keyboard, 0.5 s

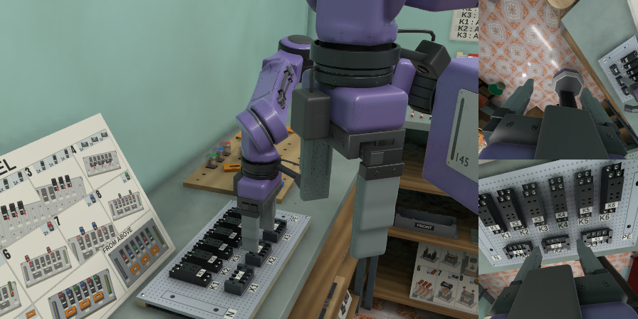R 39 481 787, 0 100 0, 40 0 92, 70. L 92 219 397, 0 100 0, -28 0 96, 94. Camera 549, 0 39 92, 100 -1 0

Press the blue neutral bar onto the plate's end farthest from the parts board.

R> d6 r8 w111 q1 x40
